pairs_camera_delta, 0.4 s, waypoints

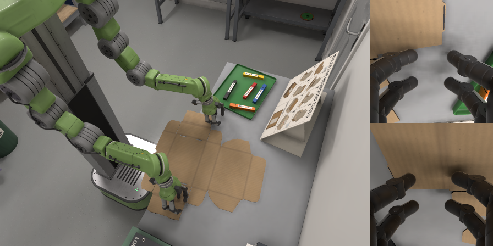R -27 329 1069, 28 73 62, 46 -67 58, 40, tips 18 -25 147, 18 31 148, -18 24 146, -18 -24 146. L 161 -28 1299, 40 49 77, 38 -86 35, 32, tips 18 25 146, 18 -24 146, -18 -24 147, -18 24 147. Base. Camera 1900, -9 -55 -83

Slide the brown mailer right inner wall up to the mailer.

R: position x=+36 y=+38 z=-16 rotation rx=-2.2 ry=+0.7 rz=-6.1 grip=-5 thumb thumb_x=+0 thumb_y=+1 thumb_z=-1 index index_x=+0 index_y=-5 index_z=-1 middle middle_x=+0 middle_y=+1 middle_z=+0 ring ring_x=+0 ring_y=-1 ring_z=+0 | L: position x=+1 y=+1 z=+1 rotation rx=-0.3 ry=+0.9 rz=+0.1 grip=+3 index index_x=+0 index_y=-3 index_z=+1 middle middle_x=+0 middle_y=+0 middle_z=+0 ring ring_x=+0 ring_y=+0 ring_z=+0 | base forward=+0 left=+0 turn_left=+0.0
